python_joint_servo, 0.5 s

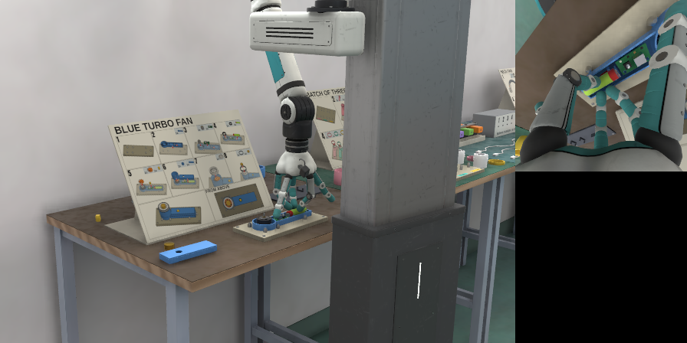R joints 1 79 130 0 -29 -9, 253 -4 41, 0 0 -100, 99 13 0, 15, tips 0 -15 143, 108 -35 134, 9 13 144, -9 12 144, -105 -34 136. Torso joints 969. Base. Camera -951 1024 518, 78 -58 -24, -60 -80 1
arm.servo_j([0.024, 1.380, 2.268, 0.005, -0.508, -0.158])
arm.gripper.move(0.015)
arm.move_thumb(0.000, -0.015, 0.143)
arm.move_index(0.108, -0.035, 0.134)
arm.move_middle(0.009, 0.013, 0.144)
arm.move_ring(-0.009, 0.012, 0.144)
arm.move_little(-0.105, -0.034, 0.136)
torso.move(0.969)
base.move(0.000, 0.000, 0.000)

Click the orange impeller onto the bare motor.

arm.servo_j([0.221, 1.204, 2.285, 0.005, -0.349, -0.356])
arm.gripper.move(0.063)
arm.move_thumb(0.000, -0.041, 0.147)
arm.move_index(0.113, -0.036, 0.129)
arm.move_middle(0.024, 0.033, 0.146)
arm.move_ring(-0.024, 0.033, 0.147)
arm.move_little(-0.113, -0.037, 0.129)
